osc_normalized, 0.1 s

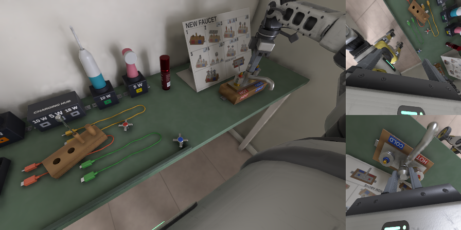R 411 -612 134, 0 1 -100, -71 70 0, 30. L 260 70 528, 0 0 -100, 68 -73 0, 110. Base. Head -30 50. Camera 106 -39 470, 55 -32 -77, -51 -86 0

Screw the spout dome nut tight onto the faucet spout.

[0.000, 0.000, 0.000, -0.003, -0.001, -0.334, 0.99, 0.000, 0.000, 0.000, 0.000, 0.000, 0.000, -1.00, 0.000, 0.000, 0.000, 0.000, 0.000]
